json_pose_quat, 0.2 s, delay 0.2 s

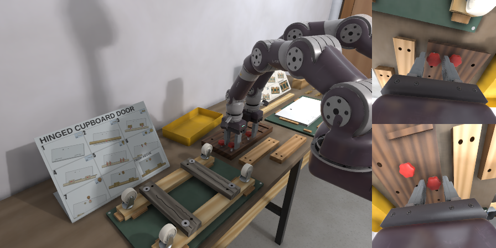R 502 -163 54, 0 0 -100, -100 1 0, 43. L 502 -29 54, 0 0 -100, 100 0 0, 43. Base. Camera -20 730 636, 65 -60 -47, -69 -72 -3
{"right": {"position": [0.502, -0.163, 0.054], "rotation": [0.003, -0.705, 0.709, 0.000], "gripper": 0.043}, "left": {"position": [0.502, -0.029, 0.054], "rotation": [0.001, -0.707, -0.708, 0.000], "gripper": 0.043}, "base": [0.000, 0.000, 0.000]}

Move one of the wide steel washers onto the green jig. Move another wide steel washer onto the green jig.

{"right": {"position": [0.501, -0.162, 0.070], "rotation": [0.001, -0.702, 0.712, -0.001]}, "left": {"position": [0.503, -0.026, 0.072], "rotation": [0.001, -0.706, -0.708, 0.000]}}
